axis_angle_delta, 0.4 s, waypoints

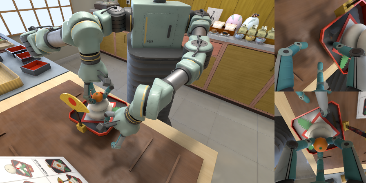R 414 -285 164, 1 0 -100, 10 -100 0, 33, tips 0 -24 145, 22 13 145, -20 12 145. L 510 -215 74, -27 -38 -88, -51 -72 47, 78, tips 0 47 147, 41 -23 147, -41 -24 147. Base. Camera 816 -183 515, -77 10 -63, 8 100 5

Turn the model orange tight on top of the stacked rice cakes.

right position: -0.1 0.0 -0.8; rotation: -0.33 0.86 0.39 0.3; gripper: 1.8; thumb: 0.0 3.1 -1.8; index: -3.7 -2.5 -2.9; middle: 3.8 -2.1 -2.9
left position: -0.1 0.1 -0.4; gripper: 7.8; thumb: 0.0 0.0 0.0; index: 0.0 0.0 0.0; middle: 0.0 0.0 0.0
base: 0.0 0.0 0.0
